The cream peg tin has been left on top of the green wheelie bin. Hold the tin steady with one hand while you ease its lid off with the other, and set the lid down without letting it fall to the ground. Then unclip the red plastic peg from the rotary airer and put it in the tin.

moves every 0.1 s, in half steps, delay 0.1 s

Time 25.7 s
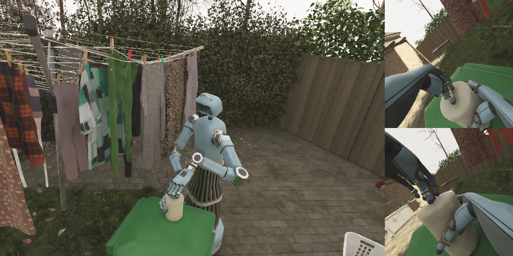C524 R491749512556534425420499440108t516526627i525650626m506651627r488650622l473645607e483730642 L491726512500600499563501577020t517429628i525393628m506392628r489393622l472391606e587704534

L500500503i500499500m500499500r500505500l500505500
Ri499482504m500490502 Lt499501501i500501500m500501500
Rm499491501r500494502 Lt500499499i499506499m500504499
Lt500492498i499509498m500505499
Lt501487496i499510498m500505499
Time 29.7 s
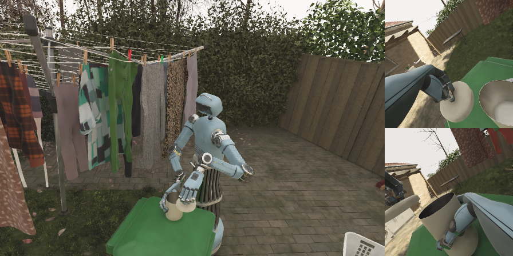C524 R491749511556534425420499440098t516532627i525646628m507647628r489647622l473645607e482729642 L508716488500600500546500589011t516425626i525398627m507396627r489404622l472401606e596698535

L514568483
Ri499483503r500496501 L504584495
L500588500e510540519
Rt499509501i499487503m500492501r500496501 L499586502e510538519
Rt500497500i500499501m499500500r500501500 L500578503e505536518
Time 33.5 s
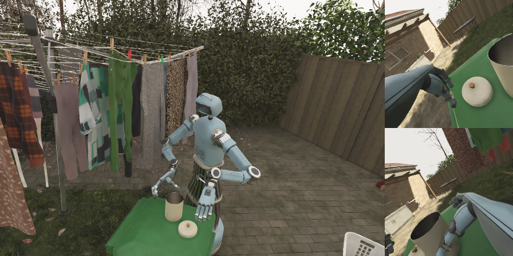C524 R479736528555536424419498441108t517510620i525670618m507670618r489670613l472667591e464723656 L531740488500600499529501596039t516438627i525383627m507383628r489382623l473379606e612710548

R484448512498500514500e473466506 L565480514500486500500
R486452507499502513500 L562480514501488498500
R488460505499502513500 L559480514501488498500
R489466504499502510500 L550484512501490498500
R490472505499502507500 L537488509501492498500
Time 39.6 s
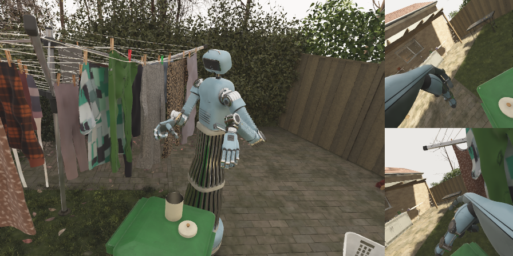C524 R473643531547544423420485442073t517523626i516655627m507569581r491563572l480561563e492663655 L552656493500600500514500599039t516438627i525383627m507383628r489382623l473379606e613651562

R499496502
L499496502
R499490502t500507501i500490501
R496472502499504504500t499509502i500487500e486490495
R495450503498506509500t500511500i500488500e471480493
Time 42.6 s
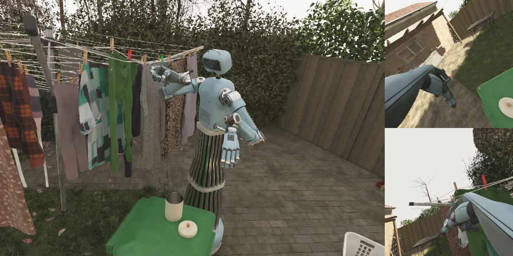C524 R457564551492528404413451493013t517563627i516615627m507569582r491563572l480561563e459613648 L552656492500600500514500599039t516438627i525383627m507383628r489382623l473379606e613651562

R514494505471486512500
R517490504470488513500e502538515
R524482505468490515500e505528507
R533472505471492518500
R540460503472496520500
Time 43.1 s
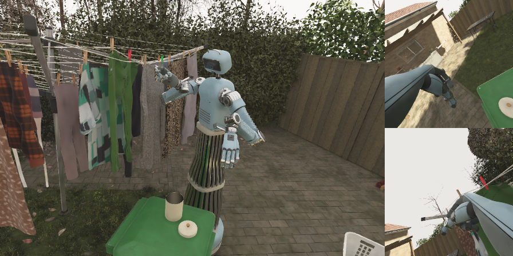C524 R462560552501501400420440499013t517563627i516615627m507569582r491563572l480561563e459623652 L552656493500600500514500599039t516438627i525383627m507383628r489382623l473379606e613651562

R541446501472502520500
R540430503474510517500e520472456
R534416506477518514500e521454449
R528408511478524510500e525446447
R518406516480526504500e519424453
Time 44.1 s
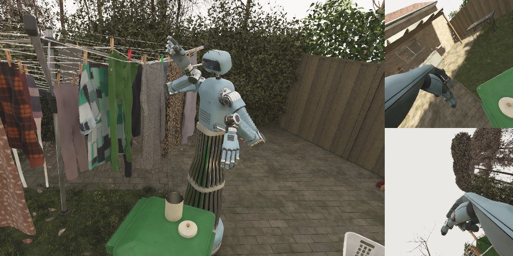C524 R473517559470465411440434546013t517563627i516615627m507569582r491563572l480561563e470597632 L552656493500600500514500599039t516438627i525383627m507383628r489382623l473379606e613651562

R473452534501526477500
R467462535504522474500
R463470534507520471500
R458478535509518471500
R456484536509514471500
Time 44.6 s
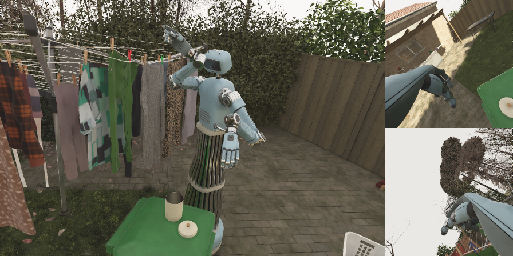C524 R464505569444477420439447559013t517563627i516615627m507569582r491563572l480561563e477584628 L552656492500600500514500599039t516438627i525383627m507383628r489382623l473379606e613651562

R453490533511510469500e505464507
R450498533513508469500
R448504532515504471500
R447510531515500468500
R444512531515500468500
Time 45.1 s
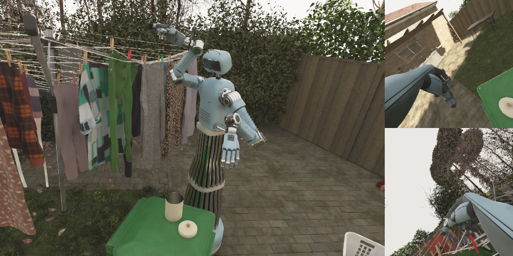C524 R450505577434505425430459558013t517563627i516615627m507569582r491563572l480561563e477575630 L552656492500600500514500599039t516438627i525383627m507383628r489382623l473379606e613651562

R444514531516498469500
R441520531513494469500
R439524534512490471500
R434530536511486472500
R433534537510482474500
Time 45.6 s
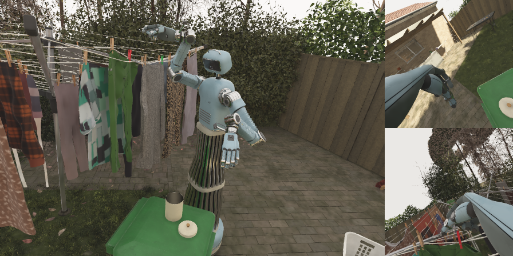C524 R435511585444534424417474550013t517563627i516615627m507569582r491563572l480561563e474572634 L552656492500600500514500599039t516438627i525383627m507383628r489382623l473379606e613651562

R433536537508480473500
R436534537508482473500e468500536
R446530532507484477500e474500530
R455524527506486481500e486502517
R464520519505490486500
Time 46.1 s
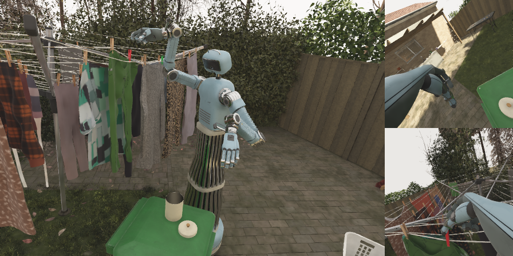C524 R418521595469551420406493533013t517563627i516615627m507569582r491563572l480561563e466573642 L552656492500600500514500599039t516438627i525383627m507383628r489382623l473379606e613651562

R477514512502494491500
hold
R497500503500500500500
R502498501
hold
hold
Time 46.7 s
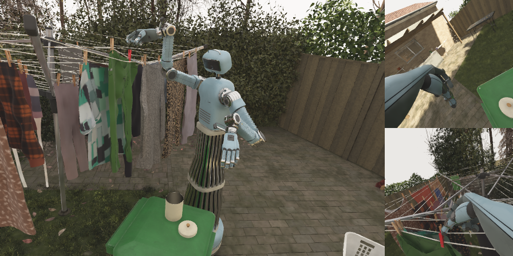C524 R413525597477555420404500527013t517563627i516615627m507569582r491563572l480561563e464573644 L552656492500600500514500599039t516438627i525383627m507383628r489382623l473379606e613651562

R498512490
R496526478502500501500
R494534471
R494536471t499503499i500497500
R496530478t499500500m500499499r500500499
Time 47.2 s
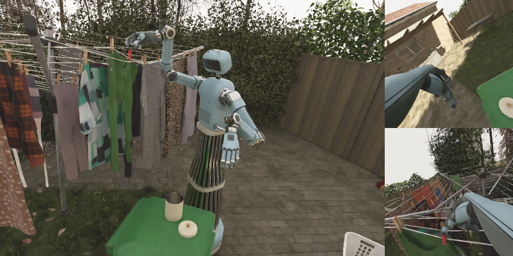C524 R412529593477555420404499527013t517563627i516615627m507569582r491563572l480561563e464577642 L552656492500600500514500599039t516438627i525383627m507383628r489382623l473379606e613651562

R496522486t499503499m500499500r499500500
R497512495t499502500i500498500m500499499r500500499
Rt499503499i500499500m500499500r500500501
Rt499501500i500498500m500499499r500500499
R502498501t499502500i500501500m500499500r500500501
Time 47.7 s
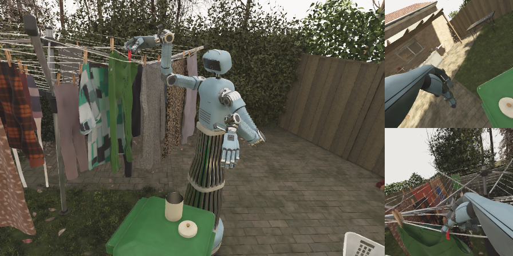C524 R411535589477555420404499527009t517565627i516611627m507569581r491563571l480561562e464581641 L552656492500600500514500599039t516438627i525383627m507383628r489382623l473379606e613651562

Ri500501500
hold
Rt499505501i500495500
Rt499508499
Ri500495500
Ri500495500
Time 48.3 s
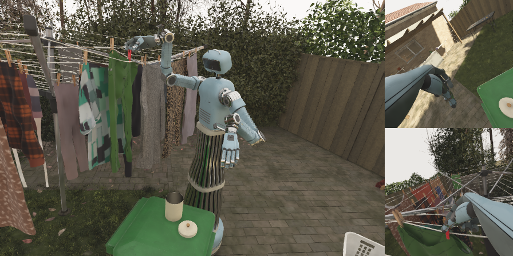C524 R411534589477555420404499527002t517570628i516608627m506569582r491563572l480561563e464581641 L552656492500600500514500599039t516438627i525383627m507383628r489382623l473379606e613651562

Rt500503499i500495500
Ri500495500m500500501
Rt500502500i500495500
Rt500498501i501495500
Rt500497501i501495500
Ri500495500
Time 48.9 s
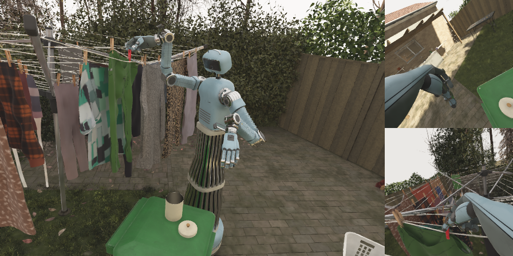C524 R411534589477555420404499527000t518572627i517604628m506568582r491563572l480561563e464581641 L552656492500600500514500599039t516438627i525383627m507383628r489382623l473379606e613651562

Ri500495500
Ri501494500m499501500
Rt499499500
Ri501494499
Rt499506500i500497499m500501500r500500499
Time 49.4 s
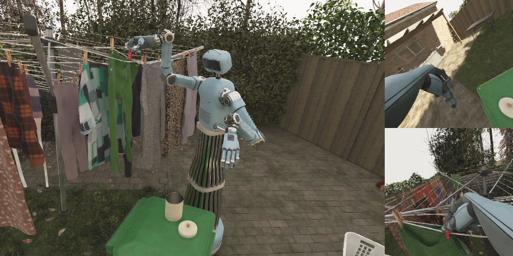C524 R411534589477555420404499527000t517569628i518599628m506568581r491563572l480561563e464581641 L552656492500600500514500599039t516438627i525383627m507383628r489382623l473379606e613651562

Rt500513497i501492497m500501497r500500497l500500498
Rt501518494i502486495m500499496r500499496l501500496
Rt501518492i503481493m500499496r500500496
Rm501499496r500500496l501500496
Rt500512495i501484494m501499496r499500496l501500497
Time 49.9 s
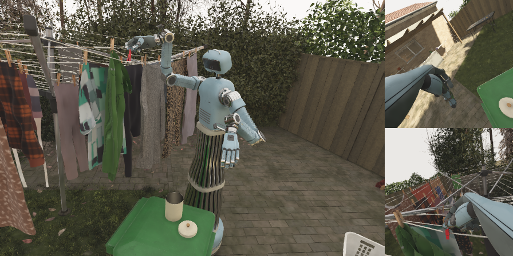C524 R411534589477555420404499527000t518579626i520594627m506569579r491562568l480561559e464581641 L552656492500600500514500599039t516438627i525383627m507383628r489382623l473379606e613651562

R499500502t500512496m501499496r499500496l500500497
R495500503m501499496r499500496l500500497
R495500503m501499496r500500496l500500497
R497498503
R500494503m500499496r500501497l500501497
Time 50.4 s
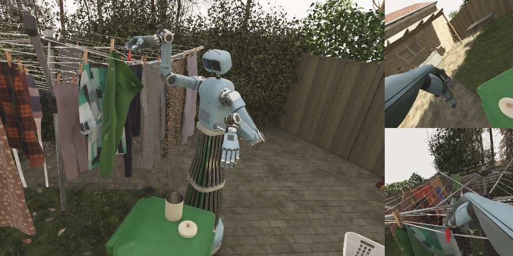C524 R411534590477555420404499527000t517578626i518593626m507571577r491562562l479561554e464581641 L552656492500600500514500599039t516438627i525383627m507383628r489382623l473379606e613651562

R500492503
R500492503
Rm501499496r499502499
hold
hold
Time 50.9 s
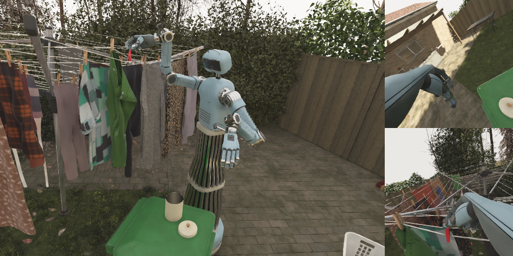C524 R410533590477555420404499527000t517578626i518593627m507571575r491563559l478562551e464580641 L552656492500600500514500599039t516438627i525383627m507383628r489382623l473379606e613651562

hold
hold
hold
hold
hold
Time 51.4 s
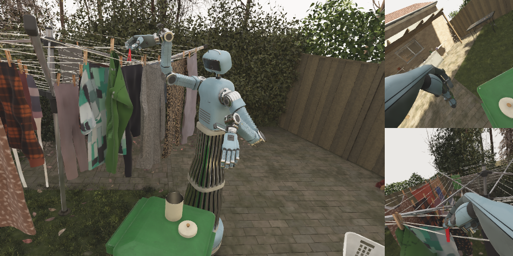C524 R410533590477555420404499527000t517578626i518593627m507572575r490564559l478562551e464580641 L552656492500600500514500599039t516438627i525383627m507383628r489382623l473379606e613651562

Rm500499496r500501499
hold
hold
Rm500499496
hold
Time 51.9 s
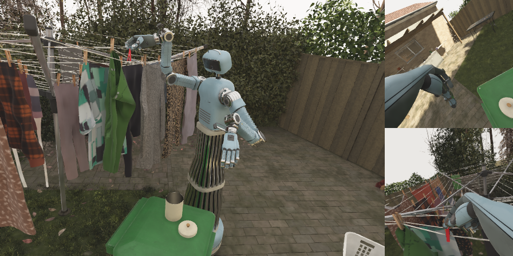C524 R410533590477555420404499527000t517578626i518593627m507572573r490565558l478562551e464580641 L552656492500600500514500599039t516438627i525383627m507383628r489382623l473379606e613651562

hold
hold
hold
hold
hold
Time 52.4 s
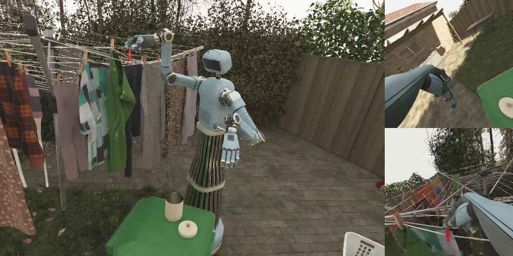C524 R410533590477555420404499527000t517578626i518593627m507572572r490565558l478562551e464580641 L552656492500600500514500599039t516438627i525383627m507383628r489382623l473379606e613651562

hold
hold
hold
hold
hold
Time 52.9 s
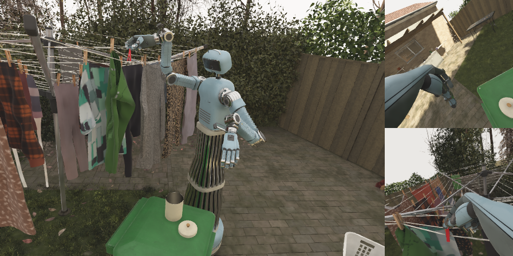C524 R410533590477555420404499527000t517578626i518593627m507572572r490565558l478562551e464580641 L552656492500600500514500599039t516438627i525383627m507383628r489382623l473379606e613651562

hold
hold
R500498503
R502488504
R503474508
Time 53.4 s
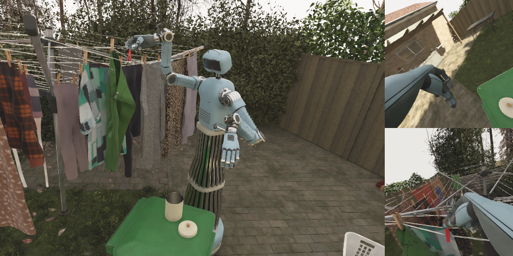C524 R410533590477555420404499527000t517578626i518593627m507572572r490565558l478562551e464580641 L552656492500600500514500599039t516438627i525383627m507383628r489382623l473379606e613651562

R505462510499500502500
R508456509
R517456499498502509500
R530460484497502516500
R543466466494504522500
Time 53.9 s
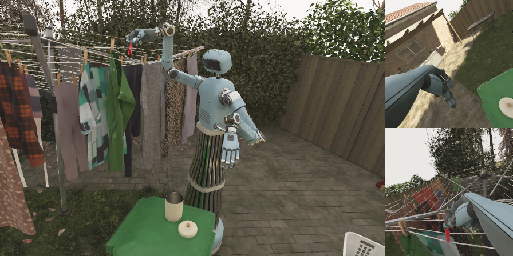C524 R412523591475554420404497528000t517578626i518593627m507572572r490565558l478562551e466572642 L552656493500600500514500599039t516438627i525383627m507383628r489382623l473379606e613651562

R552470452492504527500
R557478441491500532500
R556484435491498535500e510534477
R556494432493496536500e499528489
R555504428494492534500e488522505
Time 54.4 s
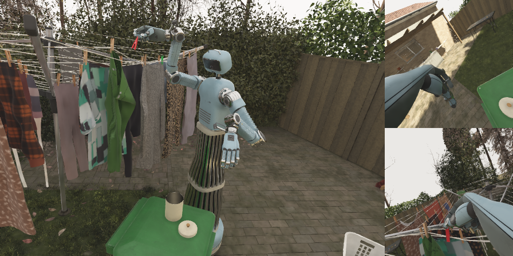C524 R426515577461540417409473530000t517578626i518593627m507572572r490565558l478562551e471576635 L552656492500600500514500599039t516438627i525383627m507383628r489382623l473379606e613651562

R551514423495488533500e481514515
R550522421498486533500e481510515
R547532422501482530500e479506521
R543540423502478528500e480504520
R536548425505478525500e486518509
